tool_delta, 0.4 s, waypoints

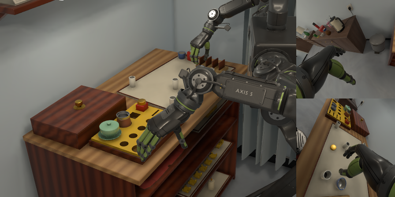R 214 831 1865, -2 100 0, -81 -2 -59, 47, tips 15 16 125, 23 78 126, 7 78 126, -10 41 66, -21 39 59. L 3 652 894, 0 100 0, 98 0 21, 96, tips 15 12 123, 21 -106 124, 4 -106 125, -13 -107 122, -28 -104 102. Base. Camera 1750, -3 49 87, 100 6 0

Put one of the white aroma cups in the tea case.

R520452511501501506501t500500500i500500500m500500500r500500500l501500499 L499501500500500500500 B500500500
